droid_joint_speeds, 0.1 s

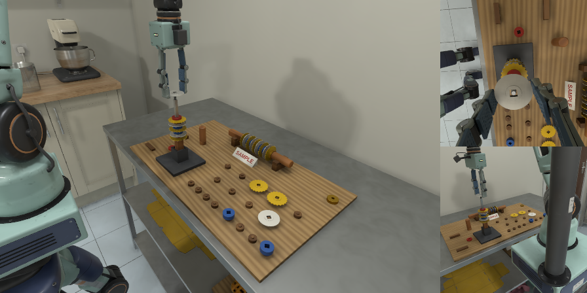R joints -49 12 -39 102 9 69 87, 445 120 280, -1 1 -100, 98 19 -1, 55. Torso joints 394. Base. Camera 92 -548 510, 54 68 -50, 79 -62 1

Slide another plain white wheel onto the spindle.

[0.04, 0.07, 0.02, 0.13, 0.06, -0.19, -0.06, 0.66, 0.000, 0.000, 0.000, 0.00]
